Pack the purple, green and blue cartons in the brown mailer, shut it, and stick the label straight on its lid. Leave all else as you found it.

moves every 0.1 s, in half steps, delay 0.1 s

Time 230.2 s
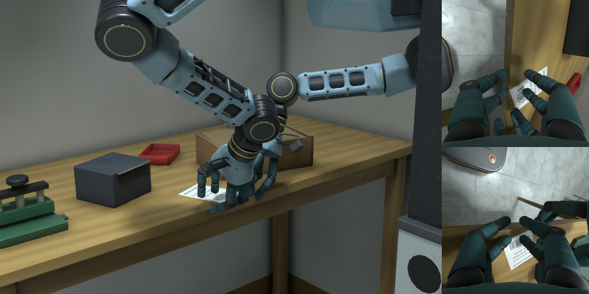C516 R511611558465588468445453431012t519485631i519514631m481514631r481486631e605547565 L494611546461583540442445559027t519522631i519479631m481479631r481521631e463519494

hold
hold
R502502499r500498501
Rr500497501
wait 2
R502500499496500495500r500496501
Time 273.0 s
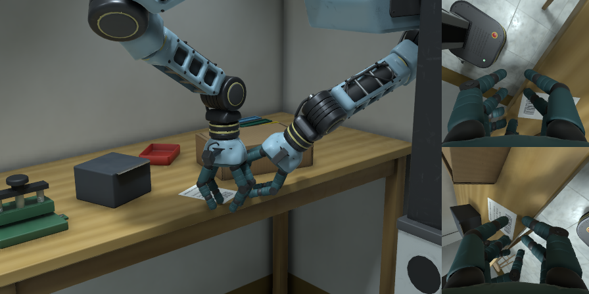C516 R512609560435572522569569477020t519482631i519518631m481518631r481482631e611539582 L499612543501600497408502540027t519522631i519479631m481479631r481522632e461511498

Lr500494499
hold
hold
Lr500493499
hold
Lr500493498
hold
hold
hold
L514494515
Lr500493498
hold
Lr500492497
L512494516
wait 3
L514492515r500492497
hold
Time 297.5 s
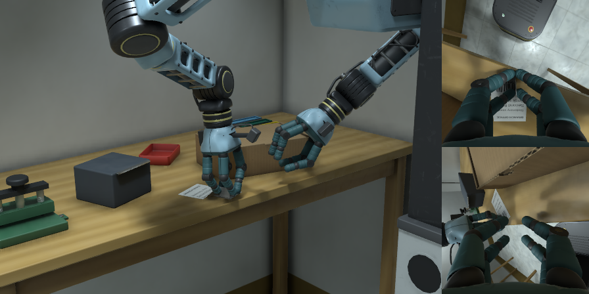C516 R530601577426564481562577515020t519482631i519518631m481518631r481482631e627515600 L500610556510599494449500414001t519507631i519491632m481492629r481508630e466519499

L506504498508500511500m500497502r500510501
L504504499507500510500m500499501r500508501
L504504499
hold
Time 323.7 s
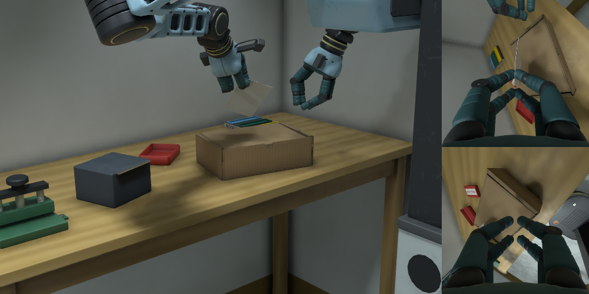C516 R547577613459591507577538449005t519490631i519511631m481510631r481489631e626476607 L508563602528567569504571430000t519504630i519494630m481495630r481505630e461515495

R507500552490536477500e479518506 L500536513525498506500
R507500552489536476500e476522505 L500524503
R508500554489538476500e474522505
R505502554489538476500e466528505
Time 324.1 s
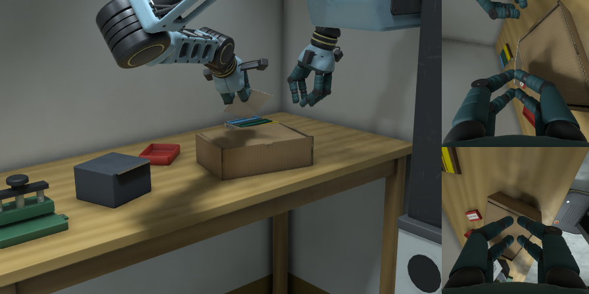C516 R548578623474596509568524430005t519490631i519511631m481510631r481489631e623478608 L508569606525556579503581442000t519504630i519494630m481495630r481505630e466523493

R505502554490538477500e466530505
R506502551490536477500
R508500547492532479500
R506500538492526483500
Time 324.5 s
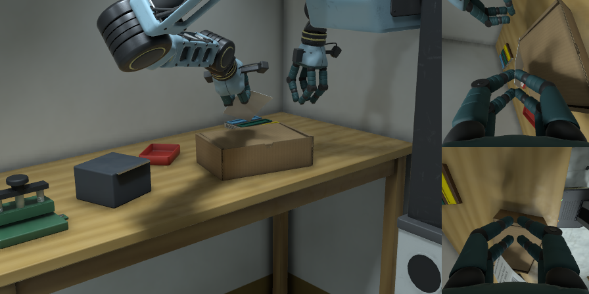C516 R550579633490599506552510415005t519490631i519511631m481510631r481489631e617483609 L508570606524555580503582442000t519504630i519494630m481495630r481505630e466523493

R505500526496520488500
R502500513
hold
hold
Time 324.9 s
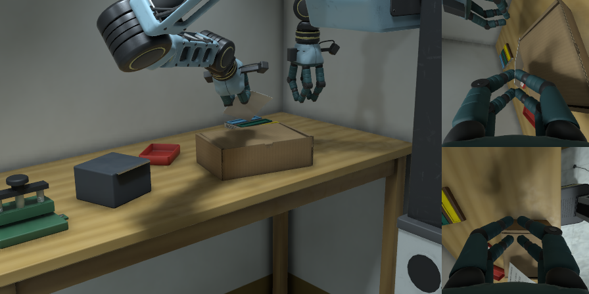C516 R551579638499600503541503409005t519490631i519511631m481510631r481489631e612485609 L508570606524555580503582442000t519504630i519494630m481495630r481505630e466523493

hold
L500504497504498495500
L500512497506498488500
L502518499507496482500
L503522498508496481500
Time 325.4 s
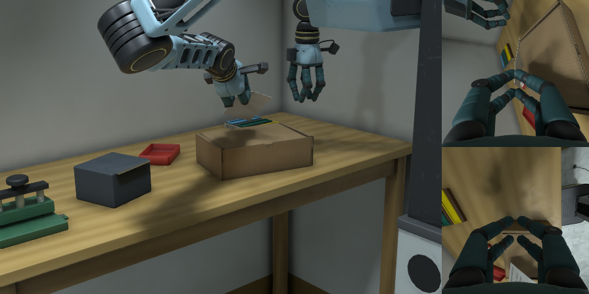C516 R551579639499600503541503409005t519490631i519511631m481510631r481489631e612485609 L508571606525553581505582444000t519504630i519494630m481495630r481505630e466524492

L503522498509496478500
L502524496509496478500
L502522496509496478500
L504524495510496480500
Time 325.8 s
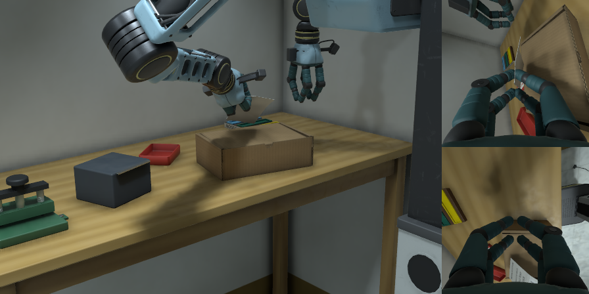C516 R551579639499600503541503409005t519490631i519511631m481510631r481489631e612485609 L508575607530546584517584448000t519504630i519494630m481495630r481505630e468527491

L505528496506500485500
L505532496502504493500
L503528498497508502500
L502522496494508509500
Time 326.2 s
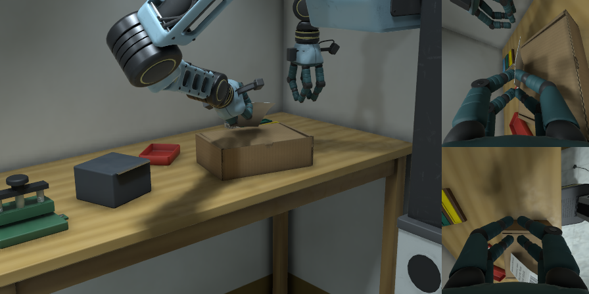C516 R551579638499600503541503409005t519490631i519511631m481510631r481489631e612485609 L509579606534540585525584451000t519504630i519494630m481495630r481505630e470528491

L502516493491510512500
R498498497 L502510493491510512500
R486498491 L502508493490510513500
R466500485 L502508493490510513500
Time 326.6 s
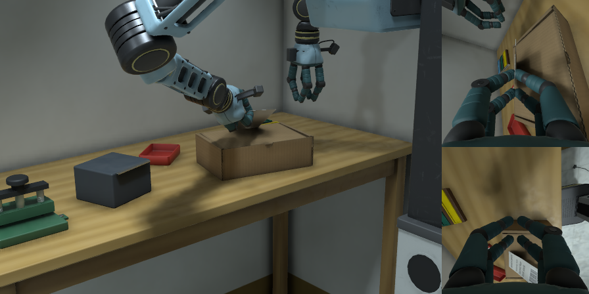C516 R551579639499600503541503409005t519490631i519511631m481510631r481489631e612485609 L509583606536545582518583447000t519504630i519494630m481495630r481505630e468524496

R439504476 L504508492488510511500
R417506470 L502506493490510510500
R402510463e411516484 L504506495490510510500
R401512462 L502506496490510510500
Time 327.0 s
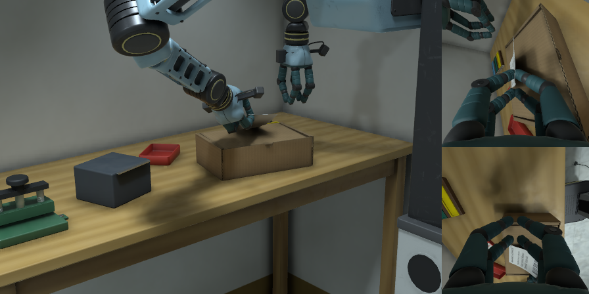C516 R542580636499600503541503409005t519490631i519511631m481510631r481489631e604487609 L510585605537552577509580441000t519504630i519494630m481495630r481505630e466517501

R410518463 L504504495490510510500
R422520466 L504502495492508509500
R440522473 L505502496492508509500
R456518478 L505502496493506508500
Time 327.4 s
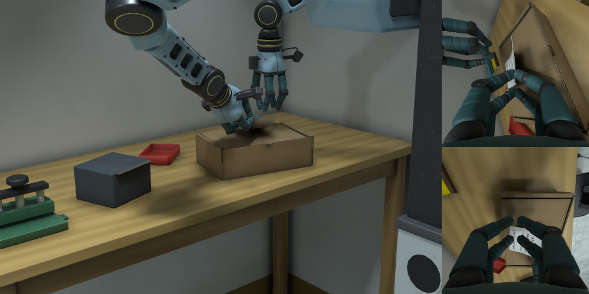C516 R526583630500600503541503409005t519490631i519511631m481510631r481489631e590491605 L510586605538559572501577436000t519504630i519494630m481495630r481505630e465510507

R475512486 L500502497494504505500
L502500496497502502500
hold
hold
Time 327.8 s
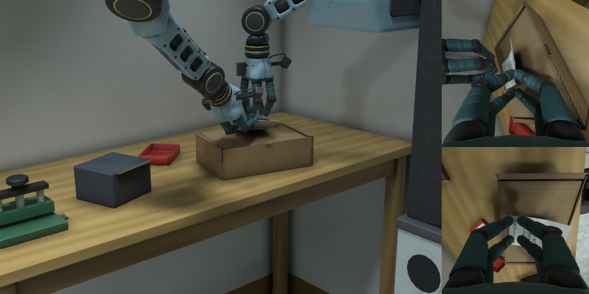C516 R520586627499600503541503409005t519490631i519511631m481510631r481489631e584494602 L510587605538562568497575434000t519504630i519494630m481495630r481505630e466505511

hold
hold
hold
hold
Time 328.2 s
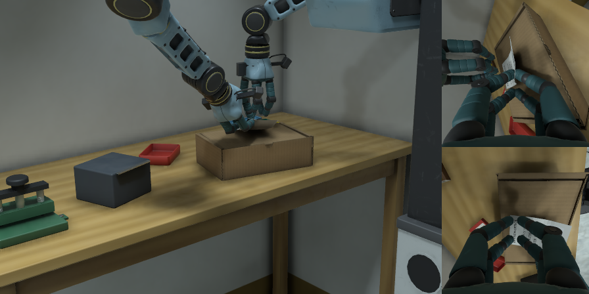C516 R520585627499600503541503409005t519490631i519511631m481510631r481489631e584494602 L510587604538562568496575434000t519504630i519494630m481495630r481505630e466505511

R504496499 L503500498
hold
hold
L503498498
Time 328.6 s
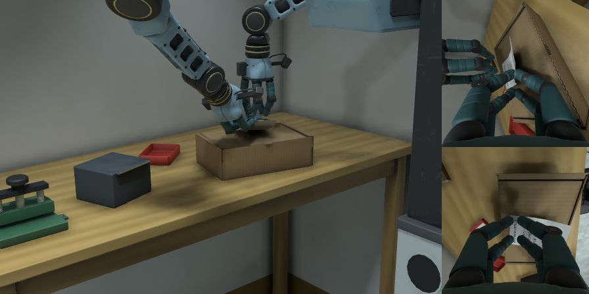C516 R520585627499600503541503409005t519490631i519511631m481510631r481489631e584494602 L510587605538562568496575434000t519504630i519494630m481495630r481505630e466505511

hold
hold
R496506495 L504500495500498500500
R491514492 L504500495500496500500
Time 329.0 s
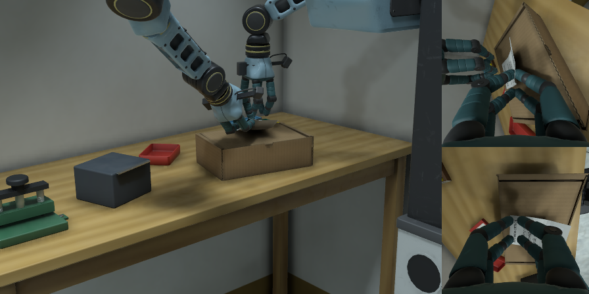C516 R520585627499600503541503409005t519490631i519511631m481510631r481489631e584494602 L510587605538562568496575434000t519504630i519494630m481495630r481505630e466505511

R487518490 L505500494500494500500
R484516489 L502500493500494500500
R491512492 L502500493500494500500
L502500493500494500500
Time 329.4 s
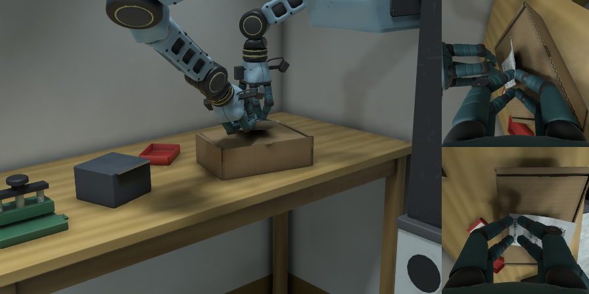C516 R518588626499600503541503409005t519490631i519511631m481510631r481489631e582496601 L510587604536563569498575434000t519504630i519494630m481495630r481505630e466509508

hold
hold
hold
R502498499
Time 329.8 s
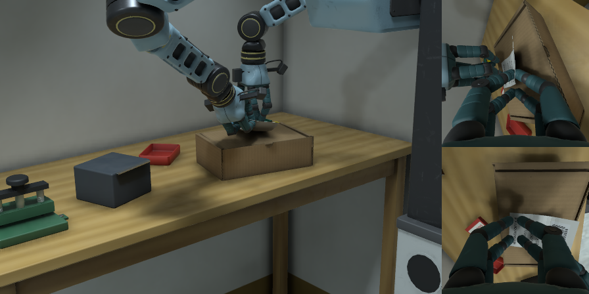C516 R517589626499600503541503409005t519490631i519511631m481510631r481489631e581497600 L510587604534563570500575433000t519504630i519494630m481495630r481505630e465512505

hold
hold
hold
L503500498503498498500
L502500496504496495500
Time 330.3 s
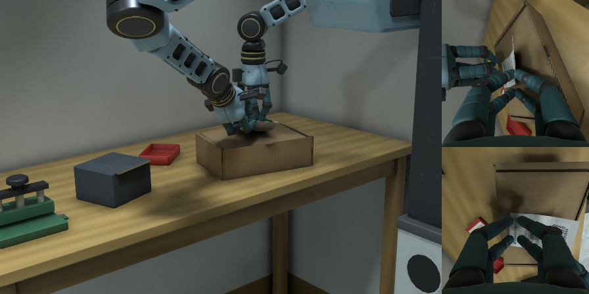C516 R517589626499600503541503409005t519490631i519511631m481510631r481489631e581497600 L510587604534563570500575433000t519504630i519494630m481495630r481505630e465512505

L502502496504496492500
L499502496504496492500
L500502497506494491500
L502502496506494491500
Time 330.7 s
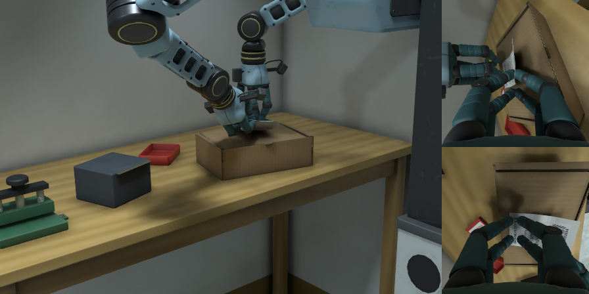C516 R517589626499600503541503409005t519490631i519511631m481510631r481489631e581497600 L511587604535560572504576435000t519504630i519494630m481495630r481505630e466515504

L502500496506494491500
L502502496504494492500
L502502496504494492500
L500502497506494491500
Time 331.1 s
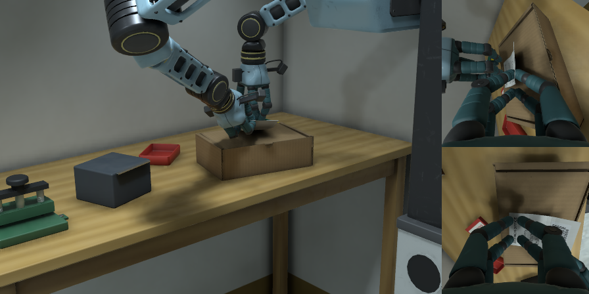C516 R517589626499600503541503409005t519490631i519511631m481510631r481489631e581497600 L511588603536556575510577437000t519504630i519494630m481495630r481505630e466519500

L502502496506496491500
L502502496506496491500
L502500496504496492500
L502500496504496492500
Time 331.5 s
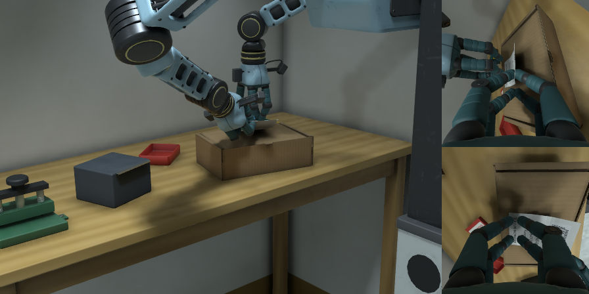C516 R517589626499600503541503409005t519490631i519511631m481510631r481489631e581497600 L511588603537552577516578440000t519504630i519494630m481495630r481505630e467522498

hold
hold
hold
R497508492 L503498500500502503500
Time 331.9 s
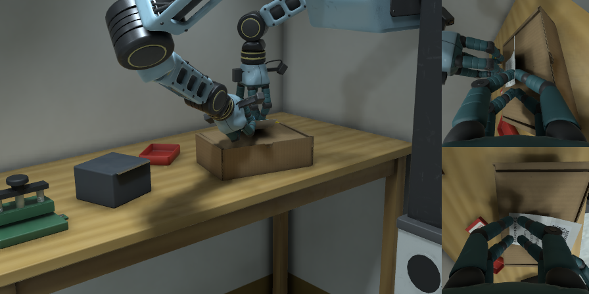C516 R517589626499600503541503409005t519490631i519511631m481510631r481489631e581497600 L511588603537549579520579442000t519504630i519494630m481495630r481505630e468523497

R490516487 L501500502496504505500
R489524486 L501500502496506508500
R492524489 L500500503496508511500
R496522495 L500498503496510511500
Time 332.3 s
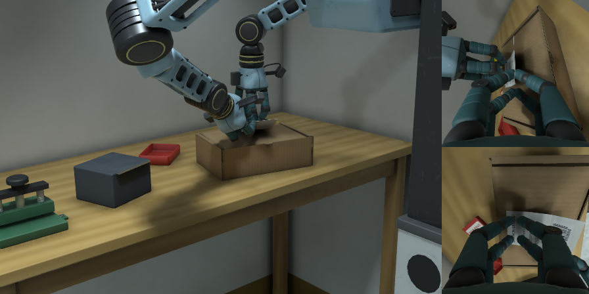C516 R516591625499600503541503409005t519490631i519511631m481510631r481489631e579499598 L511589603537551577517578440000t519504630i519494630m481495630r481505630e467521499

R499518496 L500498503496508511500
R502512499
hold
Rm500501501
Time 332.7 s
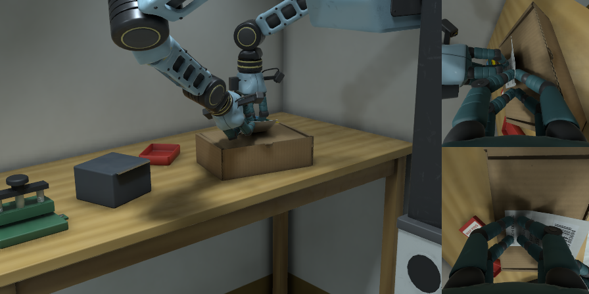C516 R515594624499600503541503409004t519490631i519510631m481510630r481490631e578502597 L510589604537555575510578438000t519504630i519494630m481495630r481505630e467516503

hold
hold
R503510498 L502498499500502500500t500490495i500519489m500518490r500482490
Rr500499501 Lt500501500i500501500m500501500r500501500
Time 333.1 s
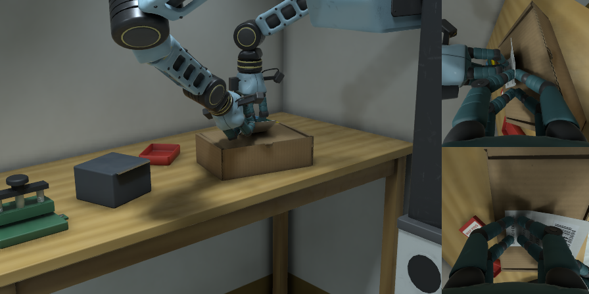C516 R515594624499600503541503409004t519490631i519511631m481510631r481490631e577502596 L510589604537555575510578438000t519504630i519494630m481495630r481505630e467516504

Rt500499501m500501501 Lt500502500i500498500m500498500r500502500
Ri500500501 L502500499t500504500i500496500m500496500r500504500
Lt500510500i500489500m500490500r500509500
Lt500514500i500489500m500489500r500511500
